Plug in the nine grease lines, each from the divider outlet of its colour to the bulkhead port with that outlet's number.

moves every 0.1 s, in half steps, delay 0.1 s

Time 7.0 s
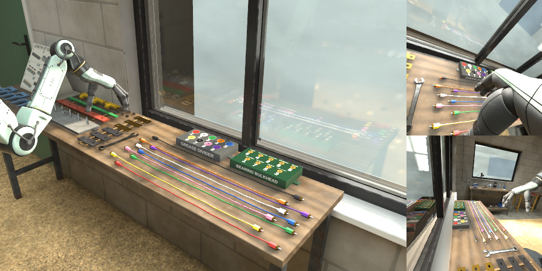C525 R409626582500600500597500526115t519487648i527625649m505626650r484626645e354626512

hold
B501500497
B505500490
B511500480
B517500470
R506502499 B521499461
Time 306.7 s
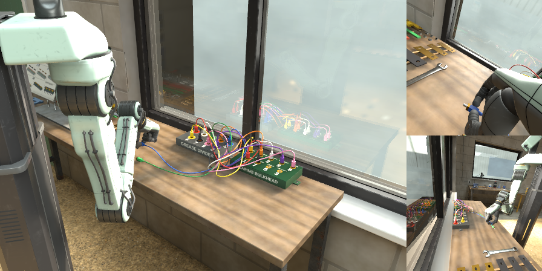C525 R441670587484598513549497587001t523541628i524568631m508553578r486551569e433672485

R587448452487460466500
R596454446487460466500i503487492
R598460443490460466500t502513494r500500501
R600464444492460467500i503486491m500500501r500499501
R602470445495462466500t501514493
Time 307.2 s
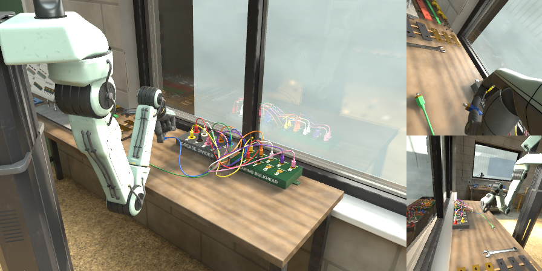C525 R467657573513599503512495599001t523541628i527568631m508554577r486552568e441670492

R604472445497464466500i501485490
R604474445499464467500t502515493
R600478447501466468500
R598482450502466470500t503516492i504484490
R596484453505468469500t502516492m500500499r500501499
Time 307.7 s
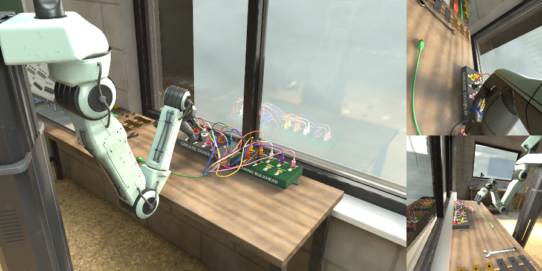C525 R496650558540591512476497597001t522541628i524568631m508554578r486551569e452669489

R597484455507468470500m500500498
R596486456510468470500t502514493i503486491
R598488457514470471500t501510495i502489493m500500498r500500498
R601492457516470472500t501508496i502491494r500500499
R608496457517466470500
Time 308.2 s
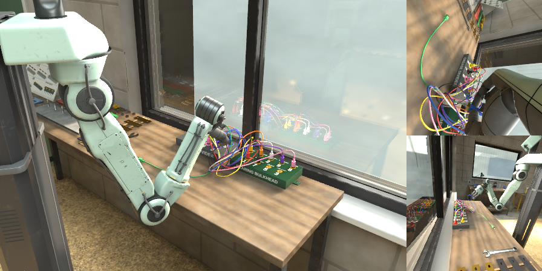C525 R524645547556574536447499585001t522541628i524568631m508554576r486552567e463668481

R614500459522466469500i502490494
R607508464523468472500i502491495
R600512468523472475500i502491494
R587520479521476478500t501511495i502489493
R577530489520480482500t502513494i503487492
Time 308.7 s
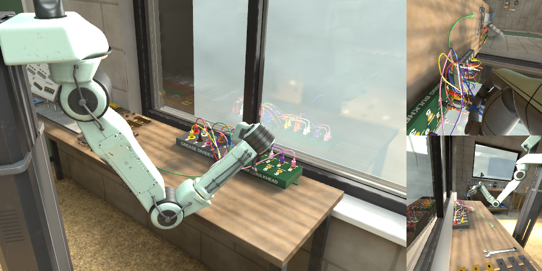C525 R551646539557551564425499567001t523541628i525567631m508554575r486552567e475664472

R572536493519482484500t502515493i503485491
R562546503518486486500t502517491i502483488
R552560520517490487500t503519490i499482487
R534566535513492489500
R509552546509496491500
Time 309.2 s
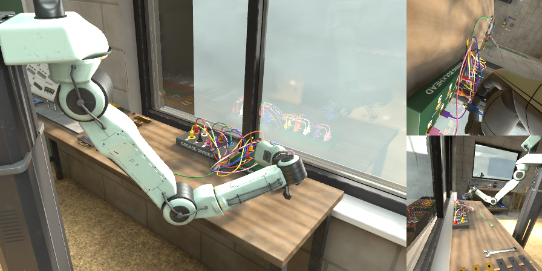C525 R569656540550530581415499553000t522541628i527567631m508554575r486552567e485659470

R490534547
R483518540501500498500
R485506524t503518490i504482488
R493502510t502514493i503486491
R499500502t501510496i502490494m500501499r500501499
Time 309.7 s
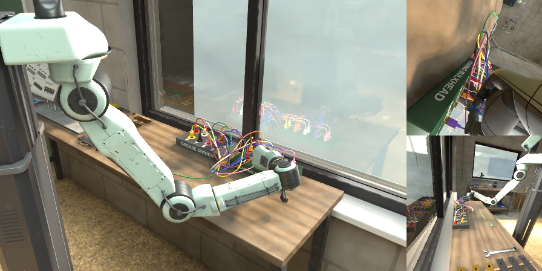C525 R568665550549524584414500551001t523541629i525567631m508554575r486552567e484659474

Rt501508496i502492495
hold
Rm500499501r500499501
hold
hold
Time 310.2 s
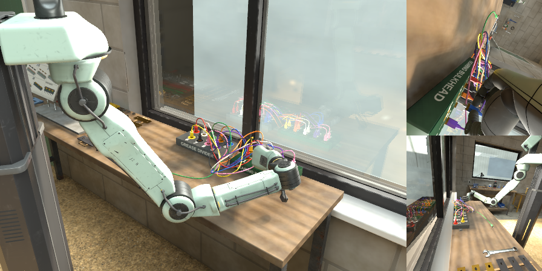C525 R568665551549524584414500551001t523541629i525567631m508554575r486552567e484659474

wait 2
R500506500
R499512502501500498500
R499516502504500498500
R497514500
R495510504
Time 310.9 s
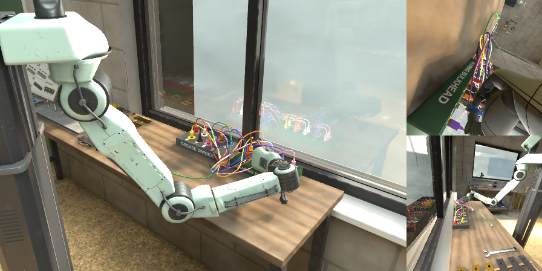C525 R568667551549523584414500551001t523541629i525567631m508554575r486552567e483660474

R491504509
R489502509
R490502507
R495506504
R499510502
